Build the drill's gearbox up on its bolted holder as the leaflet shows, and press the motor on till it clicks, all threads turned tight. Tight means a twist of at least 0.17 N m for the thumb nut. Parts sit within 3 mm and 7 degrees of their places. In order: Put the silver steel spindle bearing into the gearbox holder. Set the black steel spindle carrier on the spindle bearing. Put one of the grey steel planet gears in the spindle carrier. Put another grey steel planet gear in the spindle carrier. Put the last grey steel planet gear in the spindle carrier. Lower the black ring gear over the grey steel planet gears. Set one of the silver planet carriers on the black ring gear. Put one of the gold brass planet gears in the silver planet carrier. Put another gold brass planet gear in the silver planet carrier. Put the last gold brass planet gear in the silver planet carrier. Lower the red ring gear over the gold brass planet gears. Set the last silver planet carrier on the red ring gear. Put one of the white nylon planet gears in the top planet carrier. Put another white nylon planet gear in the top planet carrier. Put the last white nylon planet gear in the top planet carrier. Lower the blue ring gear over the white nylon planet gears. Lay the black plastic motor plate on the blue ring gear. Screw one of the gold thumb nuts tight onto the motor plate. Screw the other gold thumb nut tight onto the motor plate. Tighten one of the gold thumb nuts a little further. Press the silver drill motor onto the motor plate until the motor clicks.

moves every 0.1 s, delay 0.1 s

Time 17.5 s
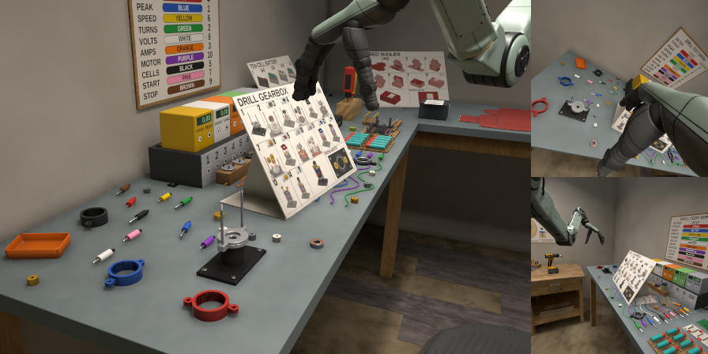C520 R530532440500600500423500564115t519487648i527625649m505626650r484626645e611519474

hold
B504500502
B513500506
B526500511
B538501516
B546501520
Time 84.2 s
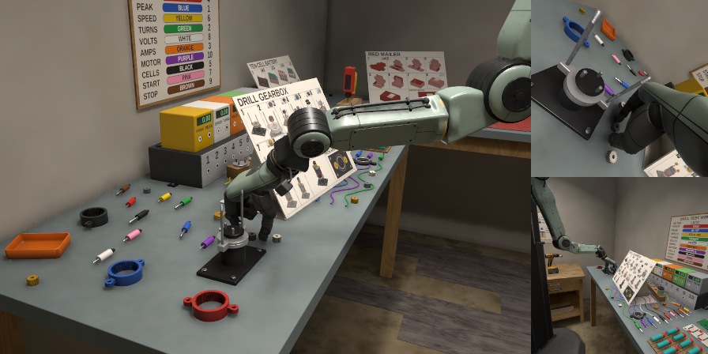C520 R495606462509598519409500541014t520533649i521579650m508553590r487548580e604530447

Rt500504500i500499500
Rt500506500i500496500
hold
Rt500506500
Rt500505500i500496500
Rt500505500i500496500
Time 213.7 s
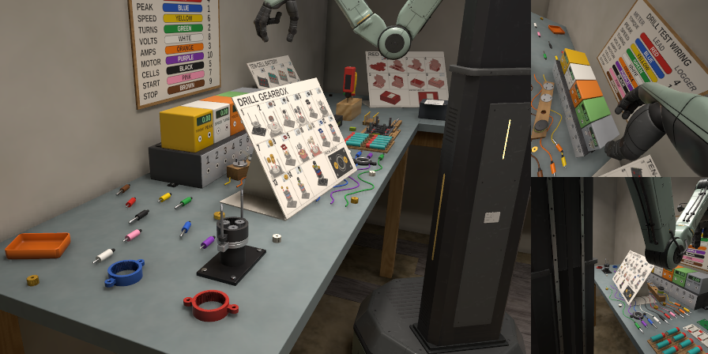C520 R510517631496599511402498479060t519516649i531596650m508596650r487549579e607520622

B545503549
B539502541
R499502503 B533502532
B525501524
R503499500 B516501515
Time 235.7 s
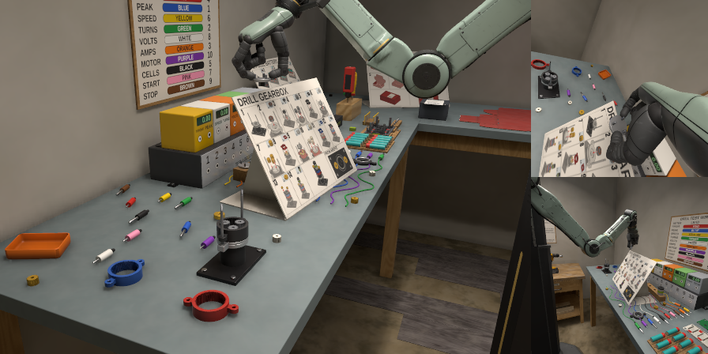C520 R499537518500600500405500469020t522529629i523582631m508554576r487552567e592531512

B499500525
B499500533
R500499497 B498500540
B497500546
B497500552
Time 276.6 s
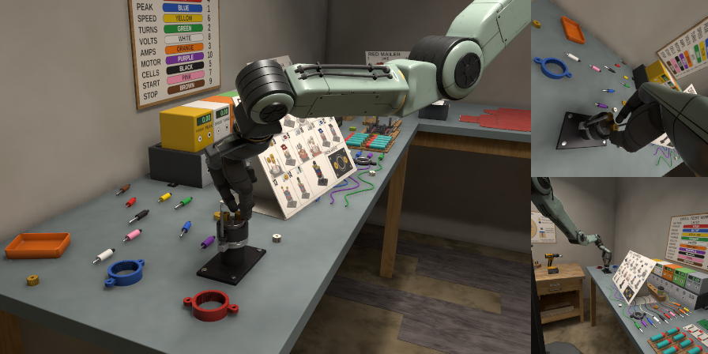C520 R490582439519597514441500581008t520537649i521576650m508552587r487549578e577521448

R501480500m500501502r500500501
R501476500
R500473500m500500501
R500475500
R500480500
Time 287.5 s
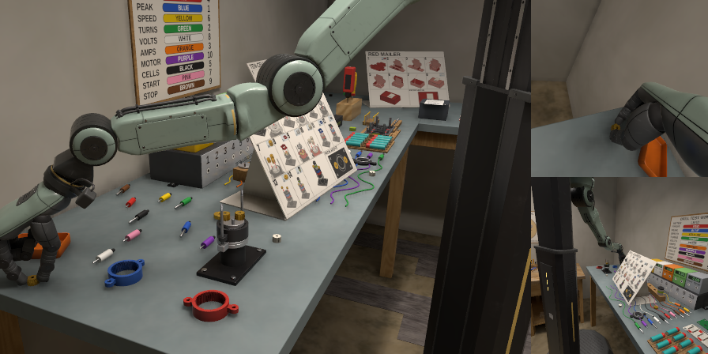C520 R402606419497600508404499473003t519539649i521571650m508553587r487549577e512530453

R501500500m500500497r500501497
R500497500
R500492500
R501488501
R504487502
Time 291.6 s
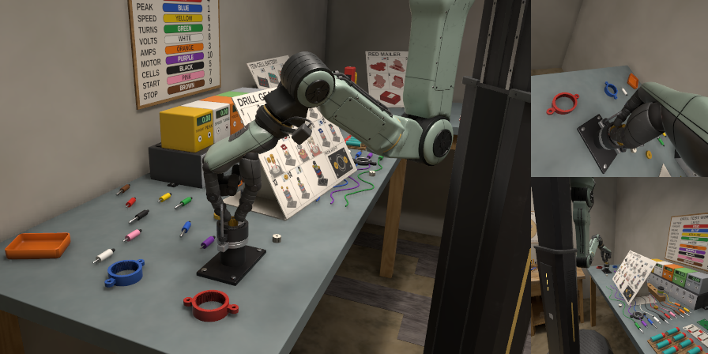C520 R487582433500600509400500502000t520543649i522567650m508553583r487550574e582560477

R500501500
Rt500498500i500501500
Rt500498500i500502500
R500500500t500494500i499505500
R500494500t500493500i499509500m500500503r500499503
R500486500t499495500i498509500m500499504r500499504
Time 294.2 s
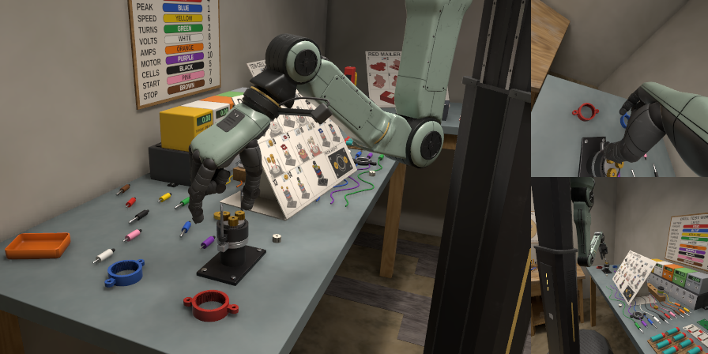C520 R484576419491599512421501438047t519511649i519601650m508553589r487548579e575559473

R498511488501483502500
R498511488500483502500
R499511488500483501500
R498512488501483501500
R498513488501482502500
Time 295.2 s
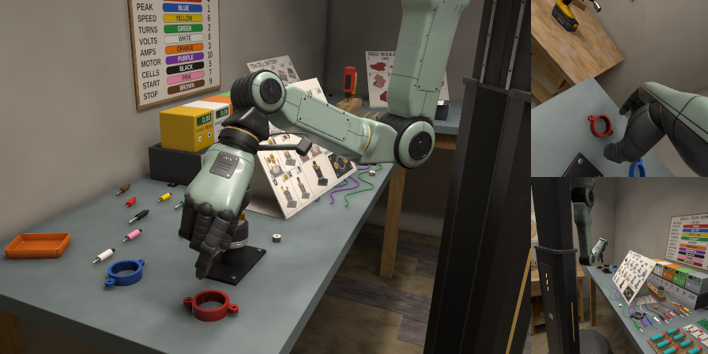C520 R482589405479598506474500403047t519511649i519601650m508553589r487548579e570559470

R498516490500486501500
R499515493499489501500
R499513495499492501500
R500508498500496500500
hold
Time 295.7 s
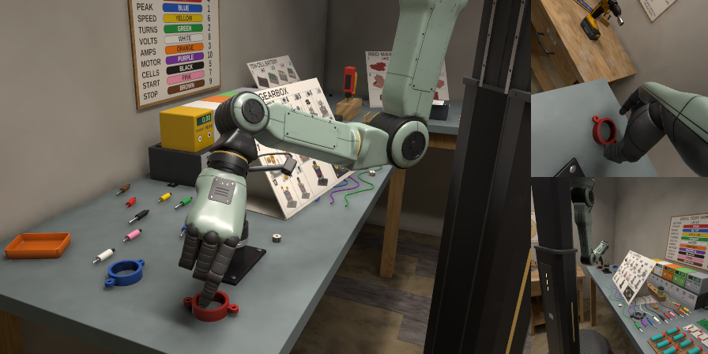C520 R481597401476597501496500400047t519511649i519601650m508553589r487548579e566558469

R500500500
hold
R500501500
R500506501
R499512501
R499513501
R500512500
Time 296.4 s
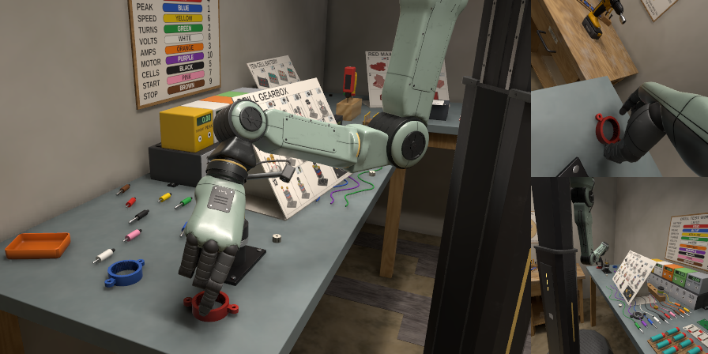C520 R481601401476597501496500400047t519511649i519601650m508553589r487548579e566558469

R501512500
R501511500
R500506500
hold
hold
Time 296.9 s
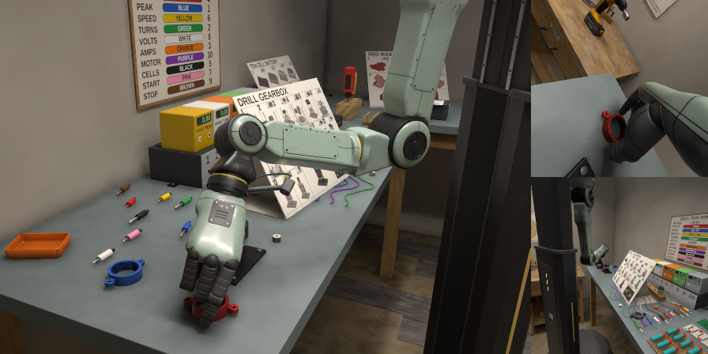C520 R481606401476597501496500400047t519511649i519601650m508553589r487548579e567559469

Rt500503500i500498500
Rt500507500i500495500
Rt500510500i500491500
Rt500511500i500489500
Rt500510500i500489500
Rt501500500i500499500
Rt501503499i501496499m500500497r500500497
Rt500504499m500500496r500500496
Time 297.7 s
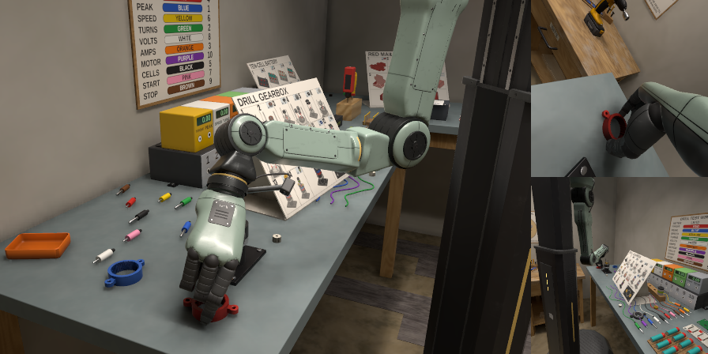C520 R481606401476597501496500400034t519519649i519593650m508553589r487548579e567559469

Rt500509499i501492499
Rm500500496r500500497
R500499500m500500496r500500497
R500495500r500500497
R500491500t500507499m500500496r500501497
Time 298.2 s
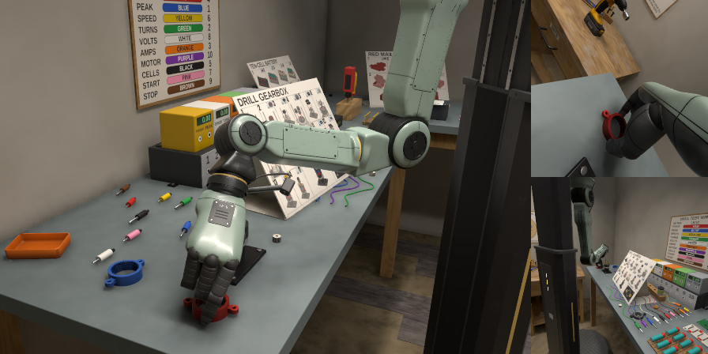C520 R481606401476597501496500400033t520521649i520592650m508553583r487549574e567559469

R499489499r500501497
R499487498500501500500m500500496r500501497
R498485495500504500500
R495483492500508500500m500501497r500501497
R493482487500511500500
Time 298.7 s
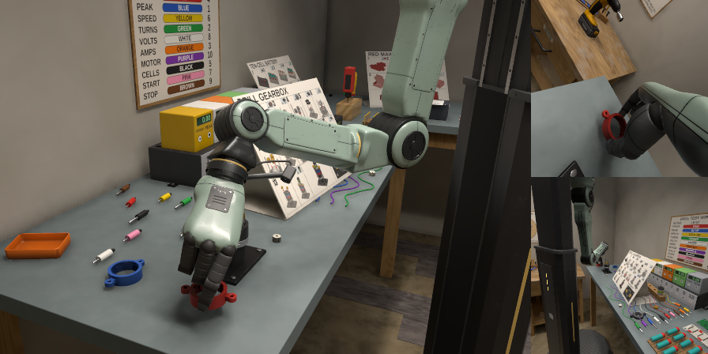C520 R479597399476597502490500401033t519520649i520592650m508553577r487550569e566558468

R491482483500514500500
R490483481500516500500r500501499
R489484481500517501500
R489485481500517501500
R490485481500516500500
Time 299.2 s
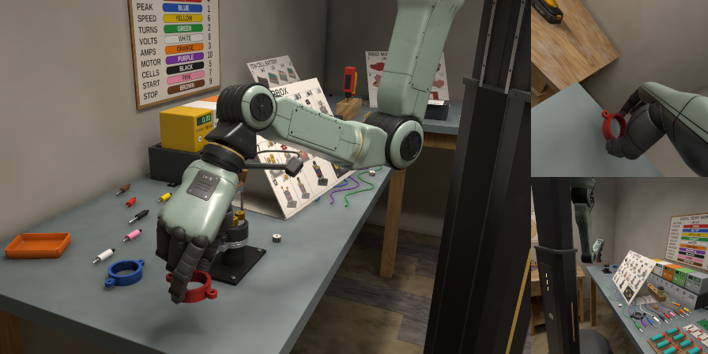C520 R474589390478597509463500407033t519520649i520592650m508554576r487551567e562557463

R491487482500515500500
R491489484499514501500
R493492488499510501500
R496495492500507500500
R498496496
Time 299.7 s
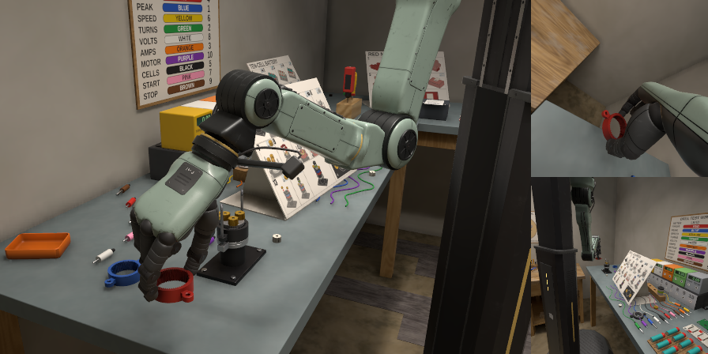C520 R470584382481597514441500419033t519520649i520592650m508554576r487551567e557555455

hold
R500500500500500501500
hold
hold
R500499500
R500495500e500496500
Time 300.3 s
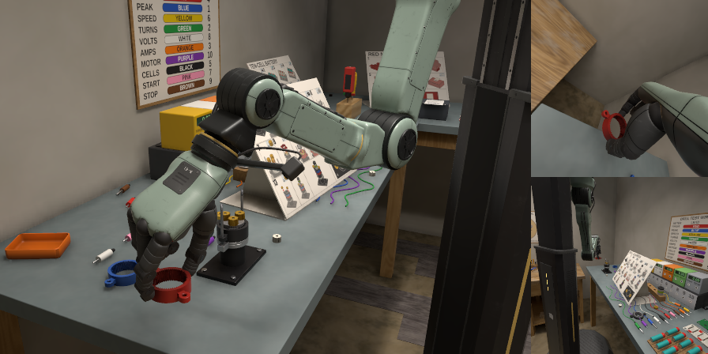C520 R470583381480597514439499421033t519520649i520592650m508554576r487551567e556554454

R500488500e500488500
R501480500e500481500
R501475501e499479499
R500475501e498479499
R500477500e499479499
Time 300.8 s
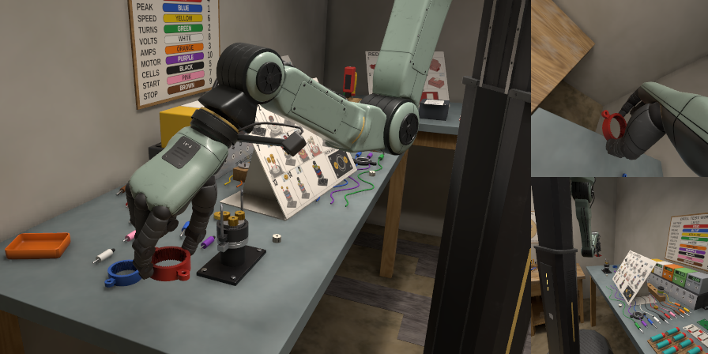C520 R470574381480597514439499421033t519520649i520592650m508554576r487551567e556547454

R500478500e499479499
R500479500e499480500
R500481500e500480500
R500480500e500480500
R500482500e500480500
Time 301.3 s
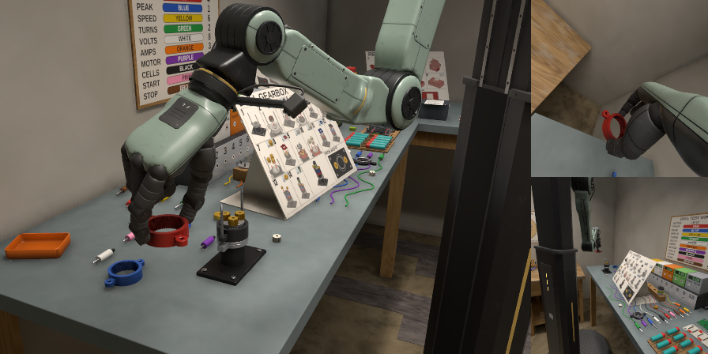C520 R470561381480597514439499421033t519520649i520592650m508554576r487551567e556534454

R500489500e501483501
hold
hold
hold
R500498500
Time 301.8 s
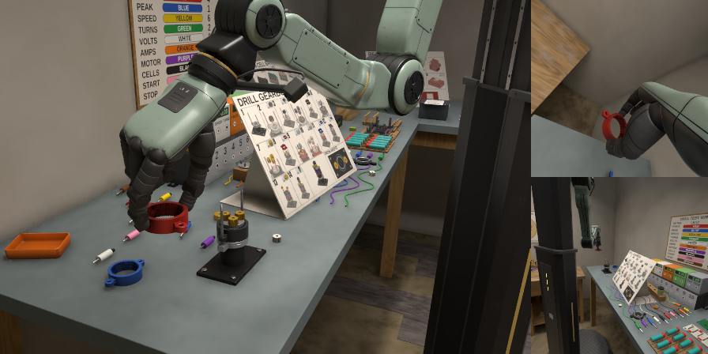C520 R470558381480597514439499421033t519520649i520592650m508554576r487551567e556529454

hold
B498500498
B492500492
B483500481
B473501470
R503497502 B463501460
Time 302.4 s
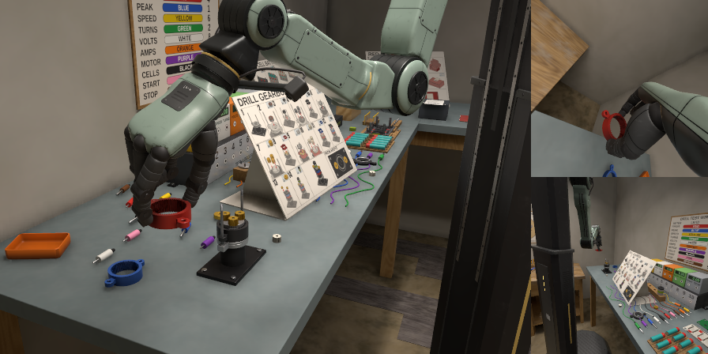C520 R470559387481597515436500423033t519520649i520592650m508554576r487551567e559529456

B455502453
R502498501 B450502447
B446503443
B444503440
B443503440
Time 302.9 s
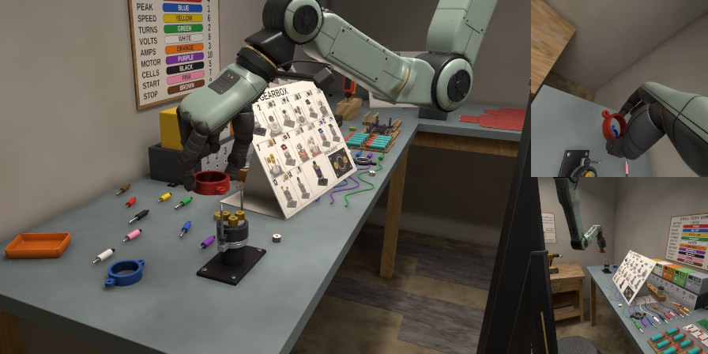C520 R482558415484597519422499437033t519520648i520592650m508554576r487551567e581529464

B444503441
B448503444
B454502451
B461502460
B469501468
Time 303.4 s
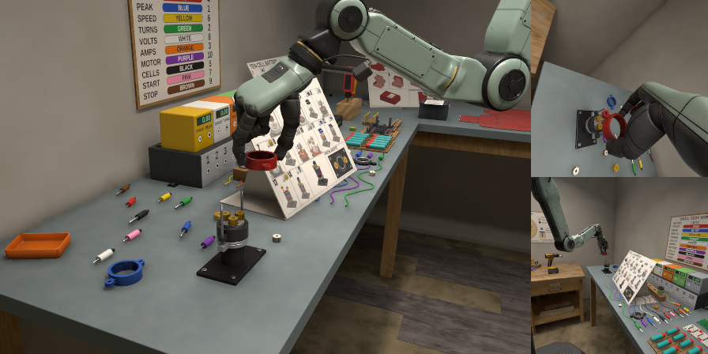C520 R501558441488597521411499455033t519520649i520592650m508554576r487551567e608529468

R498501500 B479501478
R499501499 B489501488
hold
hold
R498500500
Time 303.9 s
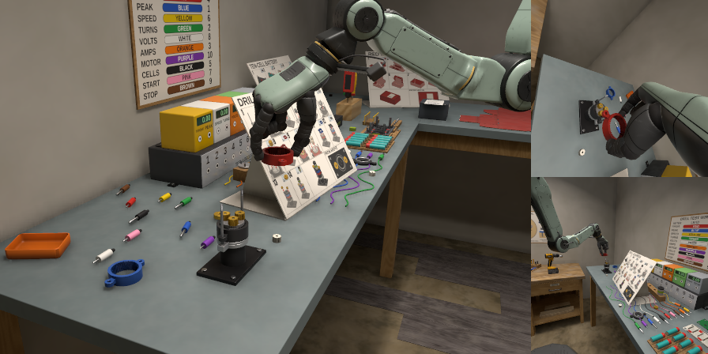C520 R507558447490597522408499460033t519520648i520592650m508554576r487551567e618530468

hold
hold
hold
hold
hold
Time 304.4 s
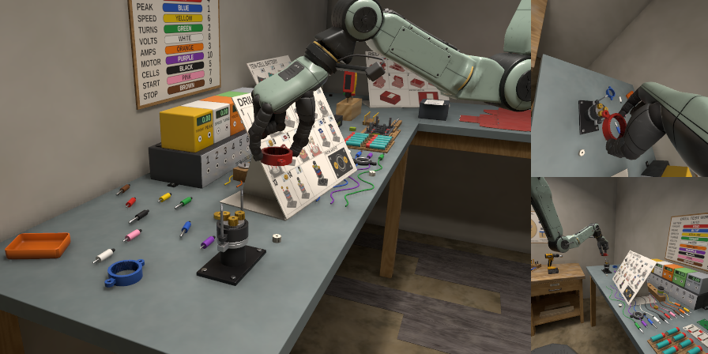C520 R507558447490597522408499460033t519520648i520592650m508554576r487551567e618529468

R496501498500504500500 B500500500
R492501495500508500500
R487502493500511500500
R482504492500514500500
R480506490500516500500
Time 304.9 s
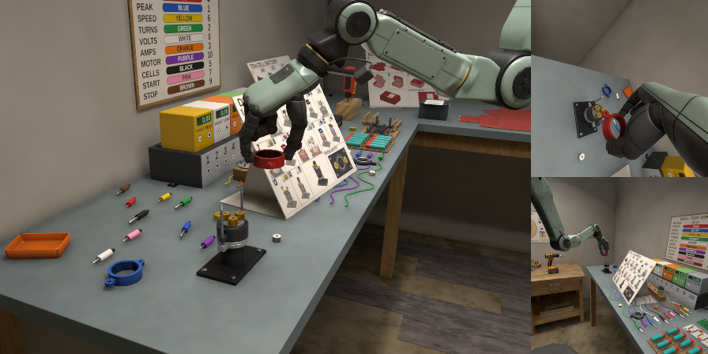C520 R501560444494597523403500476033t519520649i520592650m508554576r487551567e612527465

R479507490500518500500
R480507490500518501500
R481508490500517501500
R482509491500516501500
R483510492500514501500
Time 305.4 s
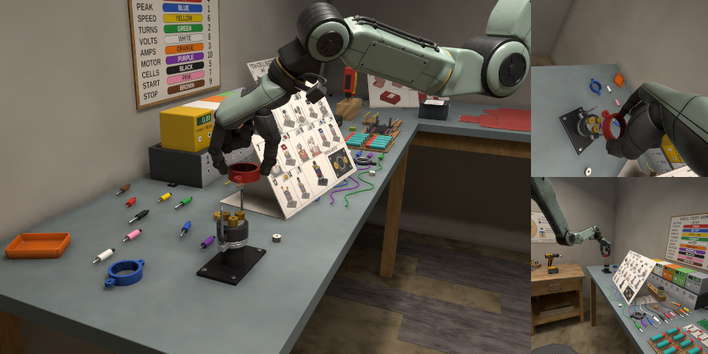C520 R491564440502597524400500507033t519520648i520592650m508554576r487551567e602522458

R487512494500511500500
R492512496500507500500
R497507498
hold
R501499500500500501500
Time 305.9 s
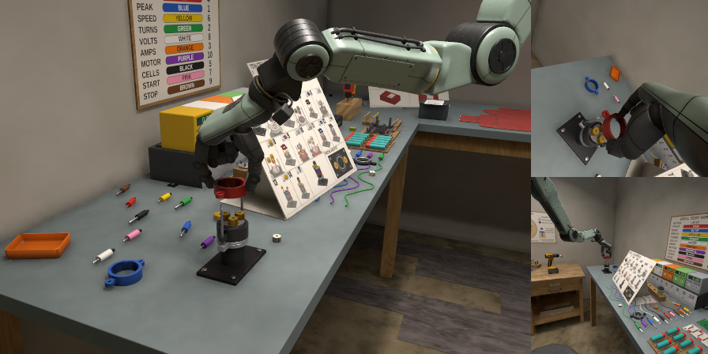C520 R486570437505597523402500522033t519520648i520592650m508554576r487551567e594516453

hold
hold
R500505500
R501510500
R501510501
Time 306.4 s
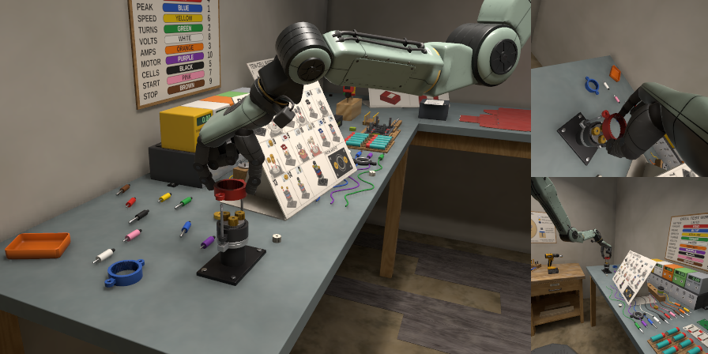C520 R486571437505597523402499522033t519520648i520592650m508554576r487551567e594516453

R501507501
R500506500
R500507500
hold
hold
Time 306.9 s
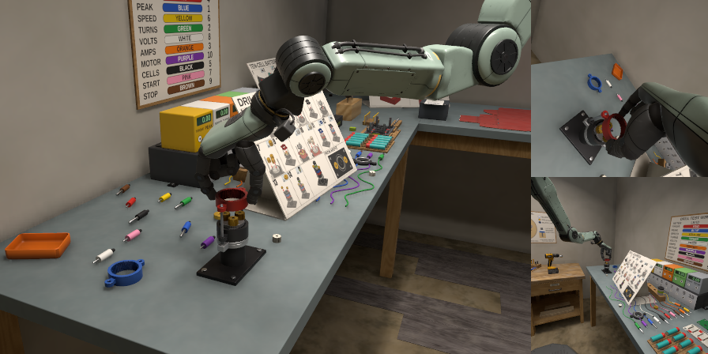C520 R486576437505597524402500522033t519520648i520591650m508554576r487551567e594516453

hold
R500506500
R500512500
R500515500
R500514500
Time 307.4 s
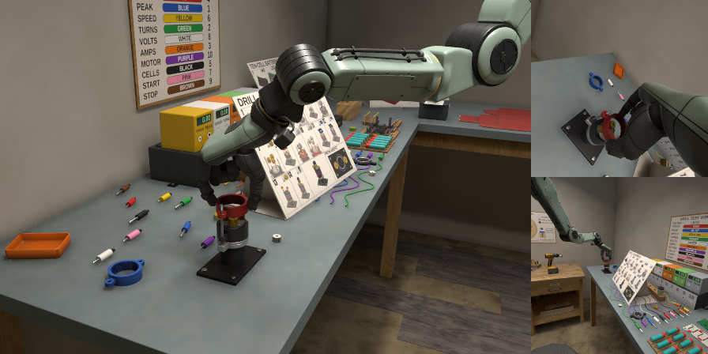C520 R487579437505597524402499522034t519520648i520591650m508554576r487551567e594516453

R500513501
R500511501
R500507500
R500502500
hold
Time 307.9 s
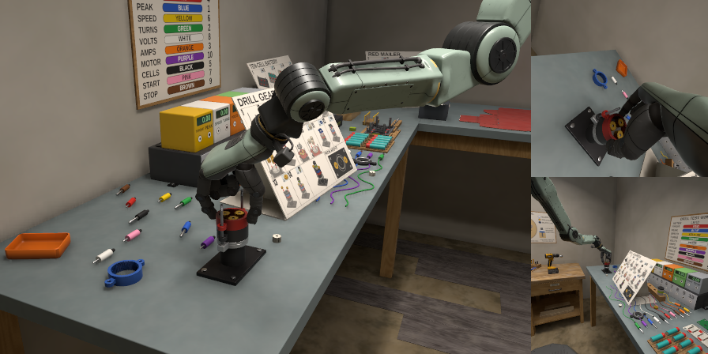C520 R486585437505597524402499522034t519520648i519591650m508554576r487551567e593515453

hold
R500500500t500504500i500497500
Rt500499500i500499500
Ri500501500
Rt500499500
Ri500501500
Rt500499500i500501500
Rt500495500i500505500m500500501r500500501
Rt500494500i500506500m500499506r500498506
Rt500496500m500498509r500497508
Ri500503500m500498509r500497508
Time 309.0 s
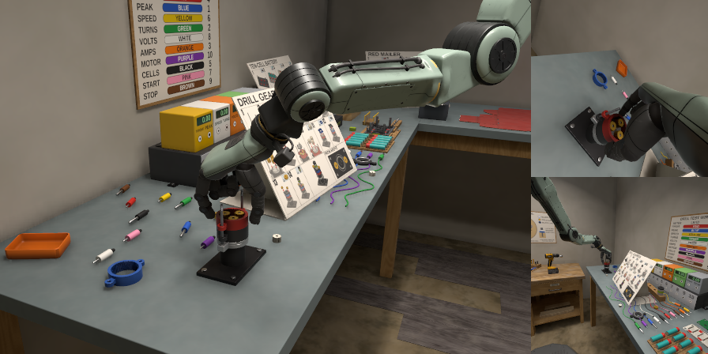C520 R486585437505597523402499522043t519513649i519598650m508553581r487549572e593515453

Rm500500507r500499507
hold
R500496500m500501503
R500489500r500500501
R500483500r500500501
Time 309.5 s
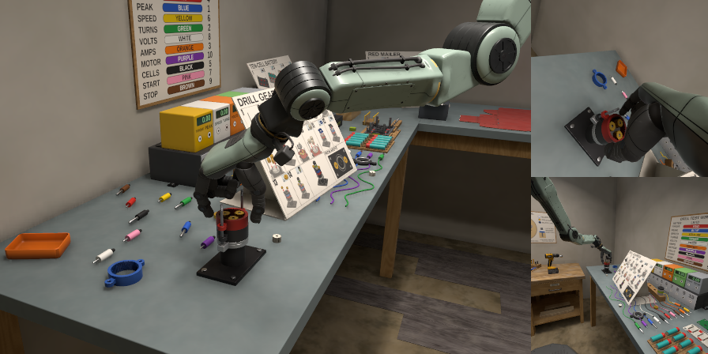C520 R486583437504597523402499522044t519513649i519600650m508553589r487548579e594516453

R500482501
R500482501
R500482500
R500482500
R500482500
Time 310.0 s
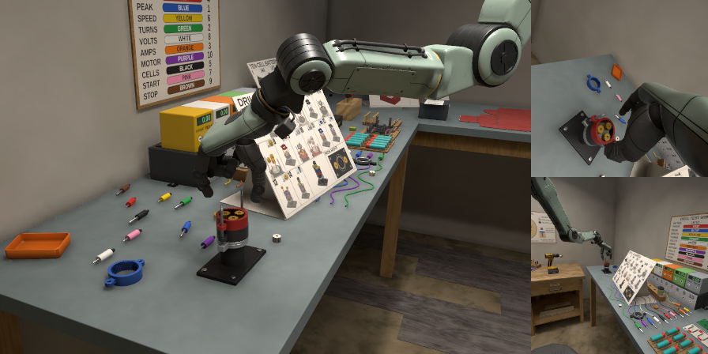C520 R486573437504597523402499522044t519513649i519600650m508553589r487548580e595516453

R503482497500498500500
R509481492500495500500
R515480487499490500500
R521480483499486499500
R525480479499484499500
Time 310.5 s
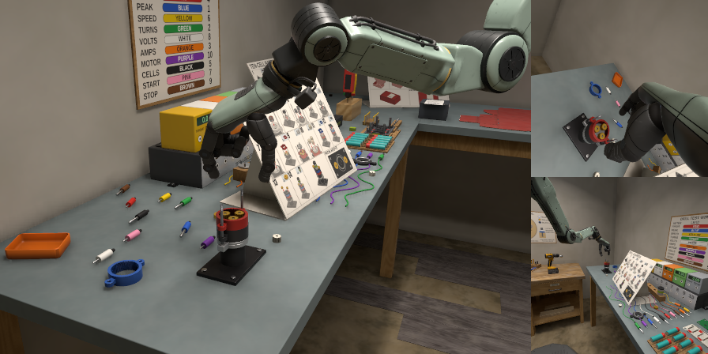C520 R491563433501597523401499510044t519513649i519600650m508553589r487548580e598519454

R526481477498482500500
R526482478498482499500
R526482478498482499500
R526483477498482499500
R526484477499482498500
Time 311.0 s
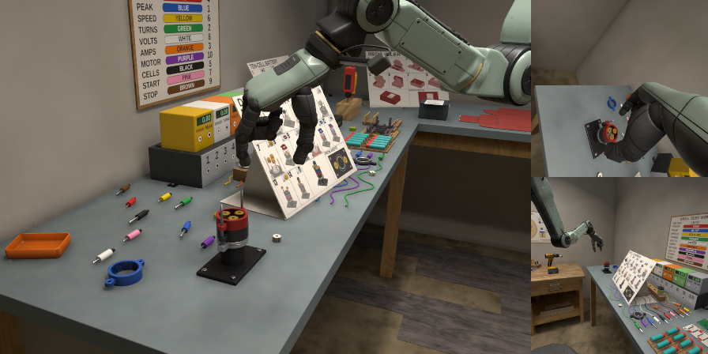C520 R507551419493598519404499473044t519513649i519600650m508553589r487548580e611525456

R525484477499482498500
R525483477498482498500
R526484478498482498500
R526485477498482498500
R526485477498482498500
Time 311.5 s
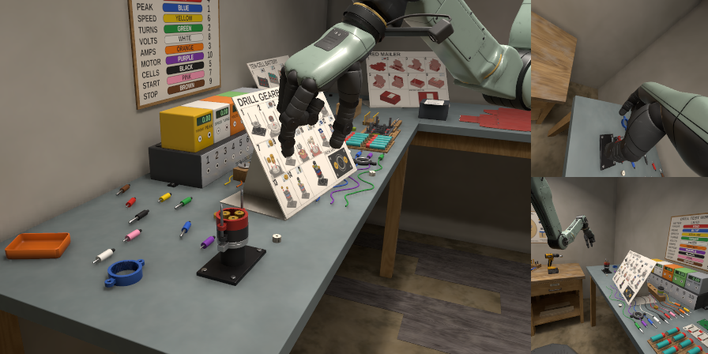C520 R520543408490598514417499444044t519513649i519600650m508553589r487548580e614527457

R525484477498482498500
R525484477499482498500
R525484477499482498500
R524485478499483498500
R523486480499484498500
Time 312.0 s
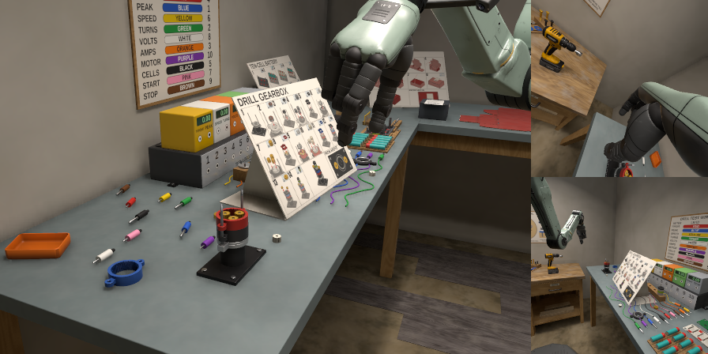C520 R534534395488599509441500420044t519513649i519600650m508553589r487548580e615527455

R519489483499486498500
R514492487499490498500
R508495492499494498500
hold
R500500499
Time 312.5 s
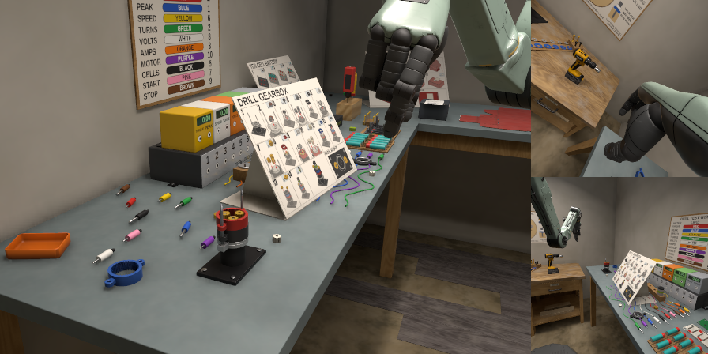C520 R542529388488599505458500409044t519513649i519600650m508553589r487548580e613525452

hold
hold
B500500498
B500500491
B500500482
B500500472
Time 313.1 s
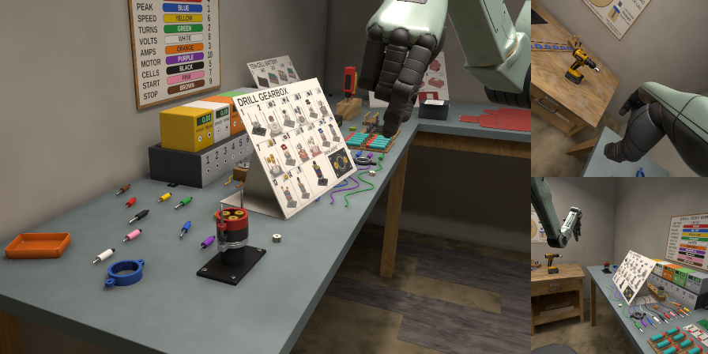C520 R541529389489599505456500410044t519513649i519600650m508553589r487548580e613525452

R499500502 B500500463
B500500456
B500500450
B500500444
B500500440
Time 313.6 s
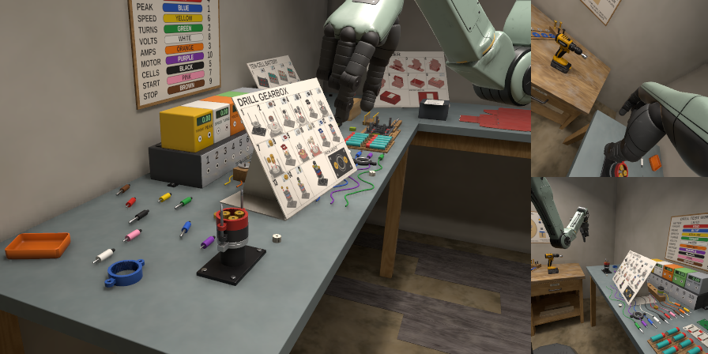C520 R531530409490599507444500417044t519513649i519600650m508553589r487548580e611525461

B500500438
B500500437
B500500437
B500500439
B500500442
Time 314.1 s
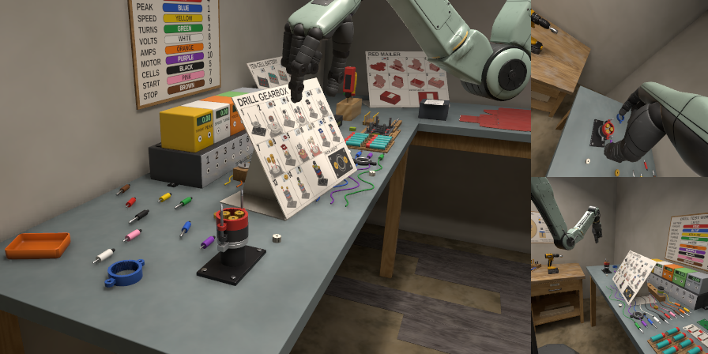C520 R521530443492599509425500433044t519513649i519600650m508553589r487548580e611525474

B500500447
B500500453
B500500460
B500500467
B500500476
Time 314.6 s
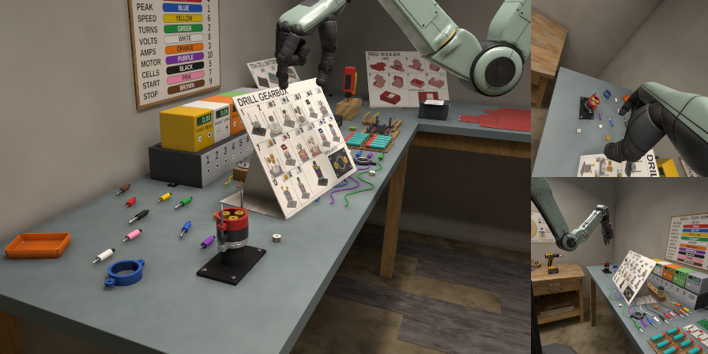C520 R519530472494599510414500449044t519513649i519600650m508553589r487548580e614525485

R500500499 B500500486
R500500498 B502500495
B510500500
B523500501
B535500500
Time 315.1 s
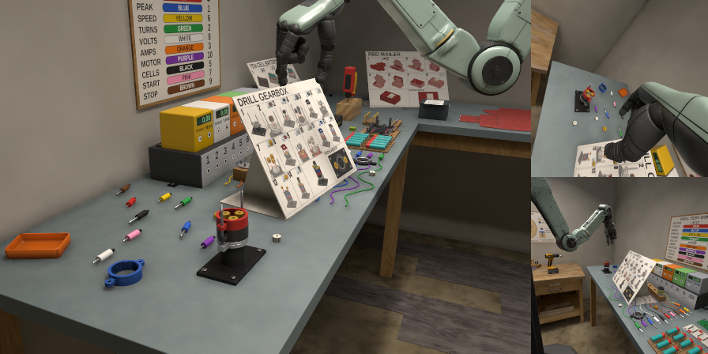C520 R519529480494599511411500454044t519513649i519600650m508553589r487548580e614525489

B541500499
B539500499
B530500500
B515500500
B507500498
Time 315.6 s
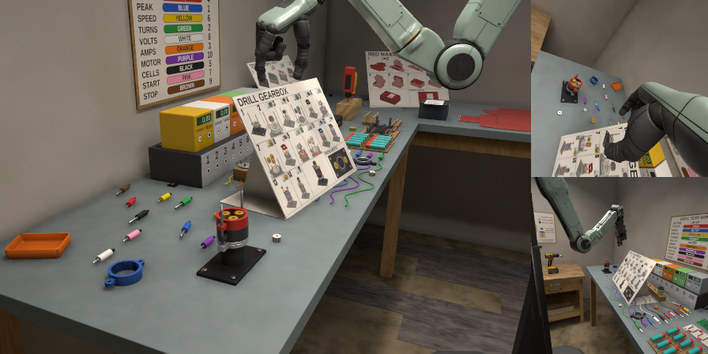C520 R508530499494599510411500454044t519513649i519600650m508553589r487548580e604525506

B510500492
B520500484
B530499477
R497502508 B538499470
B545499466
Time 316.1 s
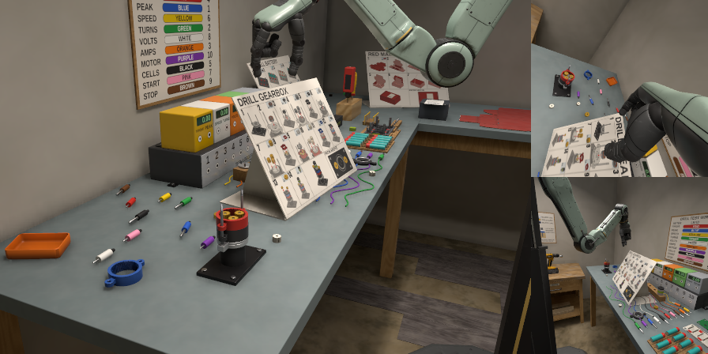C520 R506529512494599512409500458044t519513649i519600650m508553589r487548580e601525516

R501499500 B551498461
B555498457
B557498457
B559498456
B558498456
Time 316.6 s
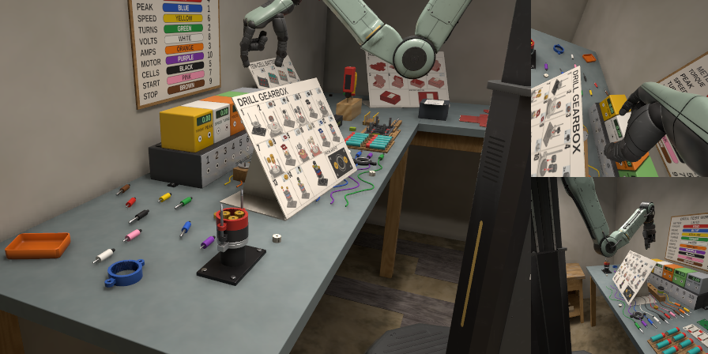C520 R499529561496599512404500472044t519513649i519600650m508553589r487548580e594525550

B555498458
B550498461
B545498466
B538499472
B530499479
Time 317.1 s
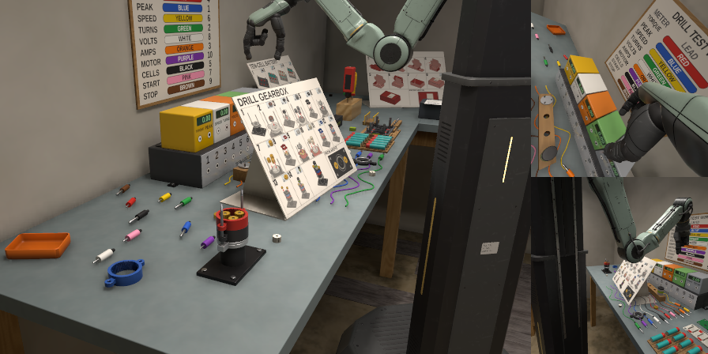C520 R500530612498599512401500487044t519513649i519600650m508553589r487548580e592525586

B521499484
R500499496 B511500492
hold
hold
hold
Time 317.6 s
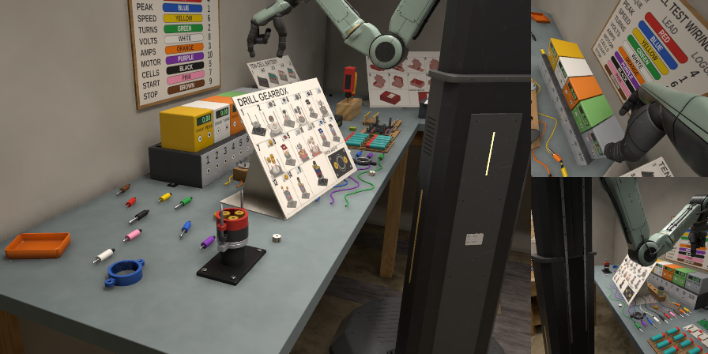C520 R502530628499599512400500492044t519513649i519600650m508553589r487548580e593525598

hold
hold
hold
hold
hold
